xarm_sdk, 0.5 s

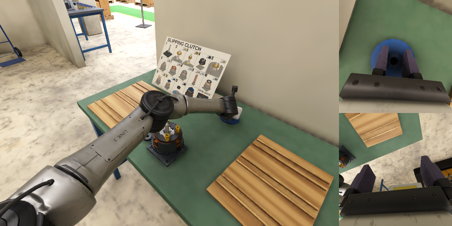R 534 1 392, 0 0 -100, 0 -100 0, 94. L 789 449 29, 66 28 -70, 39 -92 0, 29. Base. Camera 204 72 569, 39 65 -65, 86 -52 0
right.set_servo_cartesian([534.0, 0.8, 392.0, -180.0, 0.0, 0.0])
right.set_gripper_position(850)
left.set_servo_cartesian([788.8, 449.1, 29.1, -179.8, -45.9, 23.0])
left.set_gripper_position(266)
base.move(0.0, 0.0, 0.0)

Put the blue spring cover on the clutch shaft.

right.set_servo_cartesian([534.0, 0.9, 392.0, -180.0, 0.0, 0.0])
left.set_servo_cartesian([762.1, 448.6, 89.5, -180.1, -46.1, 16.2])
left.set_gripper_position(170)
